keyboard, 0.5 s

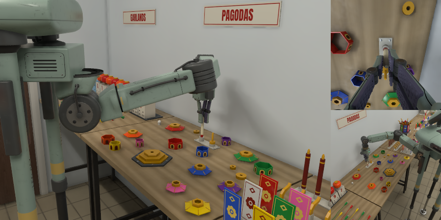R 166 399 1287, 0 100 1, 83 0 56, 9. Base. Camera 507, 0 27 96, 100 -1 0

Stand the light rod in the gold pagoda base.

> a28 r48 s23 x9
